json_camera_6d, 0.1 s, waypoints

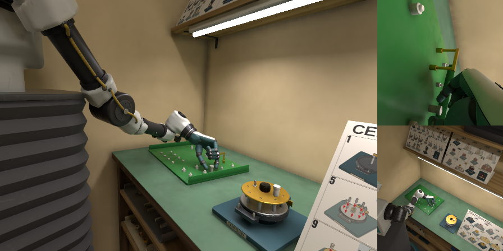R 84 152 795, 18 84 -51, 95 -2 30, 14, tips 15 26 124, 15 67 125, 6 43 72, -10 40 66, -22 39 59. Base. Camera 323, 4 -98 -19
{"arm": {"position": [0.084, 0.152, 0.795], "rotation": [-0.241, 0.541, 0.805, 0.953, -0.024, 0.302], "gripper": 0.014, "thumb": [0.015, 0.026, 0.124], "index": [0.015, 0.067, 0.125], "middle": [0.006, 0.043, 0.072], "ring": [-0.010, 0.040, 0.066], "little": [-0.022, 0.039, 0.059]}, "base": [0.000, 0.000, 0.000]}

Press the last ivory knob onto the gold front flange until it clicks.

{"arm": {"position": [0.084, 0.152, 0.795], "rotation": [-0.239, 0.534, 0.811, 0.954, -0.025, 0.298], "gripper": 0.014, "thumb": [0.015, 0.026, 0.124], "index": [0.015, 0.067, 0.125], "middle": [0.006, 0.043, 0.074], "ring": [-0.010, 0.040, 0.065], "little": [-0.021, 0.039, 0.059]}, "base": [0.000, 0.000, 0.000]}
